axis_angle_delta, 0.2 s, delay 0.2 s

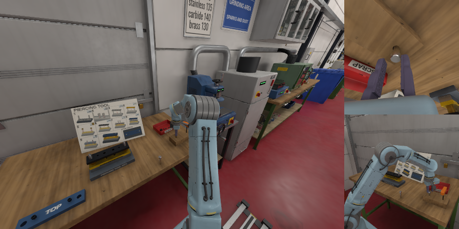R 535 -250 82, 1 -1 -100, -82 57 -1, 27. Base. Camera 16 134 585, 73 -49 -48, -56 -83 0

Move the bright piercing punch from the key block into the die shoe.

position: 0.1 -0.1 -0.8; rotation: -0.72 -0.33 0.61 0.1
base: 0.0 0.0 0.0
